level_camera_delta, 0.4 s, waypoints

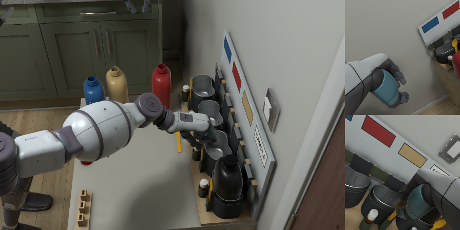R 115 947 824, 35 94 0, 94 -35 0, 8, tips 21 38 153, 24 78 155, 8 54 93. L -129 818 1453, 15 99 2, -99 15 -7, 23, tips 21 -36 153, 29 -80 155, 5 -80 155. Base. Camera 1102, 1 70 71, 100 -1 0

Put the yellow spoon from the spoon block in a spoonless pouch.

R496502499501503495493t500506500i500496500m500500500 Lt500500500i500499500m500500500
